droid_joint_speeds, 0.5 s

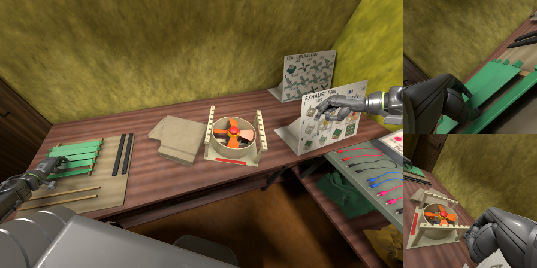R joints 93 63 -92 79 134 -56 -49, 580 -283 1083, 6 30 -95, 58 77 27, 0, tips 18 37 68, 15 40 104, 5 36 63, -8 34 56, -18 32 50. L joints 126 128 -143 76 -26 12 92, 285 698 833, 40 18 -90, -82 -36 -43, 13, tips 13 -21 105, 13 -57 105, 6 -36 56, -8 -34 51, -18 -33 46. Torso joints 747. Base. Head 14 49. Camera 128 20 1415, 64 16 -75, 24 -97 0

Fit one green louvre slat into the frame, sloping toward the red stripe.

[0.00, 0.00, 0.00, 0.00, 0.00, 0.00, 0.00, 1.00, 0.000, 0.000, 0.000, 0.000, 0.000, 0.000, 0.000, 0.000, 0.000, 0.000, 0.000, 0.000, 0.000, 0.000, 0.000, -0.31, -0.07, 0.13, 0.34, 0.06, -0.25, 0.11, 1.00, 0.000, 0.000, 0.000, 0.000, 0.000, 0.000, 0.000, -0.001, -0.002, -0.001, -0.003, -0.005, -0.001, -0.003, -0.003, 0.000, 0.000, 0.000, 0.000, 0.00, 0.00]
